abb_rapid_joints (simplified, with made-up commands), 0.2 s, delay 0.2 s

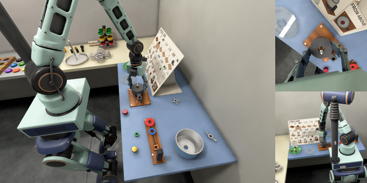R joints -37 32 -8 123 10 25 -40, 376 195 865, 0 0 -100, 87 -49 0, 82. Torso joints 387. Base. Camera 320 -415 1435, 6 71 -70, 99 -14 -5
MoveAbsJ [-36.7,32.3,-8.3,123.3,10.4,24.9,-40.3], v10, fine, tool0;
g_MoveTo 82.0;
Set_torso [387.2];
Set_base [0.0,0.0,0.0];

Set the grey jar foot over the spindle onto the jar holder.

MoveAbsJ [-35.5,36.2,-6.8,123.0,11.1,21.3,-41.0], v80, fine, tool0;
g_MoveTo 94.2;
Set_base [-0.1,0.0,0.0];
